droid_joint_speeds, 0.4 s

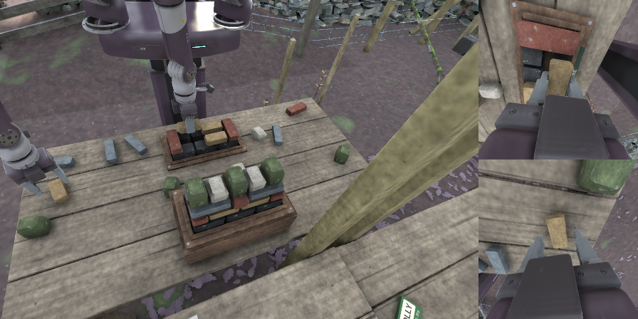R joints 35 70 7 91 -1 13 -61, 393 -424 857, 0 0 -100, 44 -90 0, 62. L joints -45 32 53 100 -3 -5 -36, 244 7 894, -1 0 -100, -99 -12 1, 39. Torso joints 856. Base. Camera 877 -15 1513, -57 21 -79, 24 97 8

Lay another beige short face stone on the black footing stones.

[0.00, 0.17, 0.02, -0.14, 0.00, -0.05, 0.00, 0.34, -0.01, 0.18, 0.04, -0.15, 0.03, -0.07, -0.02, 0.68, 0.000, 0.000, 0.000, 0.000]
